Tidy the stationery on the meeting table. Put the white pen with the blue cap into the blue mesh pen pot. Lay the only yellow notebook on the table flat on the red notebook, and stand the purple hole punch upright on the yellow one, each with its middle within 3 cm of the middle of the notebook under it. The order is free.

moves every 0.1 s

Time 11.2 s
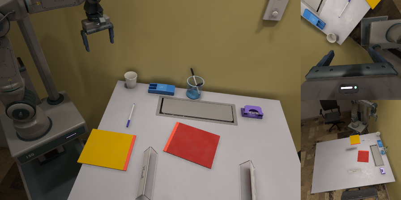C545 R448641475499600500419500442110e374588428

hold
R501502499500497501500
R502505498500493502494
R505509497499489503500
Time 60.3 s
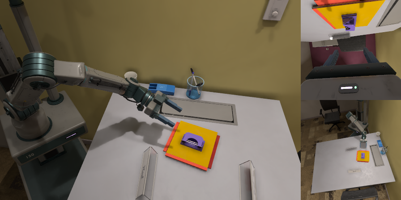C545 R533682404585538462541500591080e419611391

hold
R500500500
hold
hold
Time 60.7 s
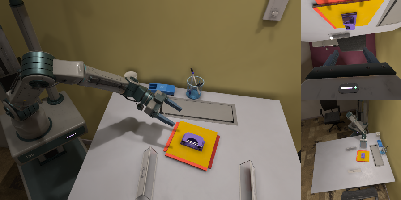C545 R533681404584538462541500591080e419611391

hold
hold
hold
hold
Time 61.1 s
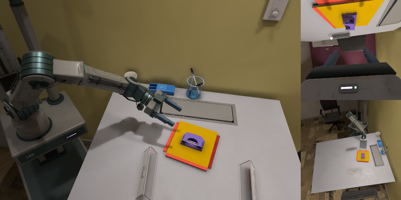C545 R533681404585538462541500591080e419611391

done
